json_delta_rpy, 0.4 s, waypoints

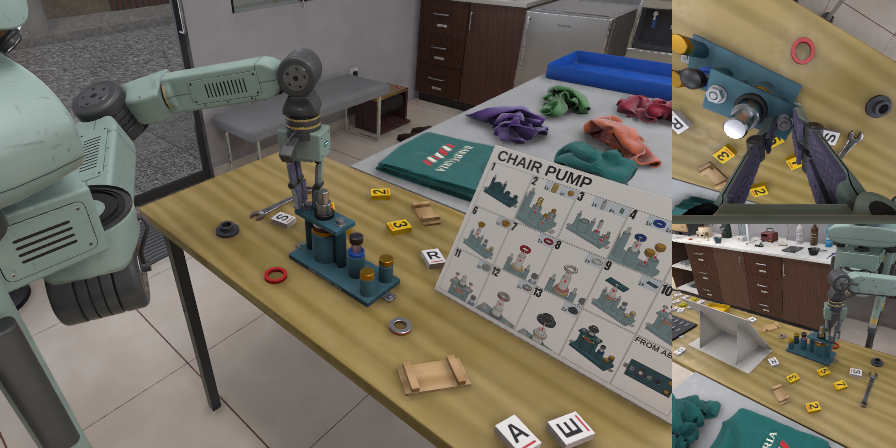R 635 39 134, 0 0 -100, -42 91 0, 22. Base. Camera 107 -588 598, 58 61 -54, 71 -70 -2

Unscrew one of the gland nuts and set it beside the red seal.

{"arm": {"position": {"x": 0.2, "y": 0.0, "z": 0.1}, "rotation": {"roll": -0.1, "pitch": 0.0, "yaw": 0.0}, "grip": 0.10}, "base": {"forward": 0.1, "left": 0.1, "turn_left": 0.0}}
